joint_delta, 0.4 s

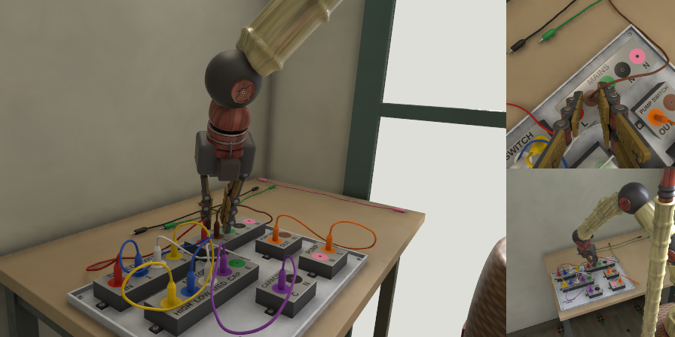R joints -38 24 19 96 -37 39 -82, 585 292 69, 33 -23 -91, -53 -85 2, 22. Torso joints 140. Camera 107 736 316, 65 -73 -22, -74 -67 6

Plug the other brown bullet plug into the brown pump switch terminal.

R496498501502500501503500
